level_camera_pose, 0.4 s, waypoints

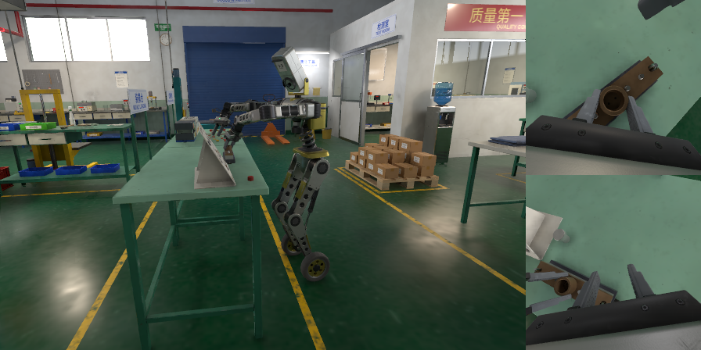R -321 272 2053, -41 83 -39, -69 0 73, 50. L -230 342 1949, -42 83 38, 67 0 74, 46. Base. Camera 424, 0 26 96, 100 2 0
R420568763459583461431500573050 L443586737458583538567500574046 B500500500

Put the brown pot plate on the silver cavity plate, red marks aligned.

L443586737458583538567500574061
